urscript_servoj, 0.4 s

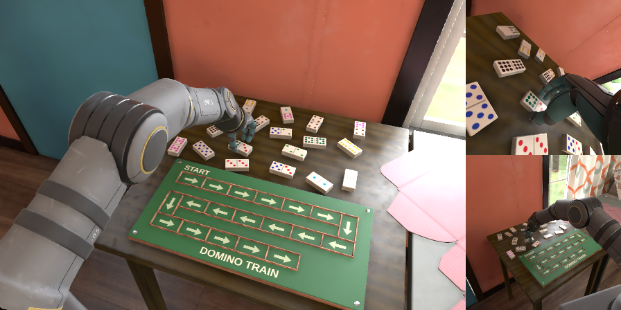R joints -13 65 6 61 -33 20 38, 666 169 23, 0 0 -100, 100 7 0, 36, tips 13 15 104, 18 63 105, 4 63 105. Torso joints 504. Base. Camera 148 -226 637, 55 44 -71, 62 -79 -2
servoj([-0.2290, 1.1368, 0.1032, 1.0603, -0.5845, 0.3557, 0.6584])
rq_move(143)
set_thumb([0.013, 0.015, 0.104])
set_index([0.018, 0.063, 0.105])
set_middle([0.004, 0.063, 0.105])
set_torso([0.504])
set_base([0.000, 0.000, 0.0000])

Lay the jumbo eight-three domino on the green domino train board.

servoj([-0.2356, 1.1569, 0.0937, 1.0501, -0.5861, 0.3428, 0.6673])
rq_move(181)
set_thumb([0.013, 0.021, 0.104])
set_index([0.018, 0.056, 0.105])
set_middle([0.004, 0.058, 0.105])
